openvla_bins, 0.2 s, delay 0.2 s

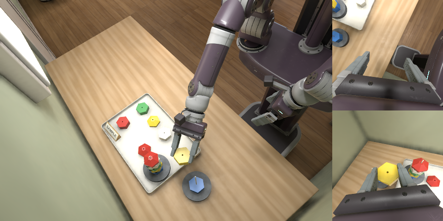R 53 146 757, -24 95 19, -90 -29 33, 51. L 326 0 771, -24 28 93, 63 -69 37, 94. Base. Camera 923, -14 -49 -86

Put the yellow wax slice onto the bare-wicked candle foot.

139 144 120 128 128 128 123 128 128 128 128 128 128 255 128 128 128
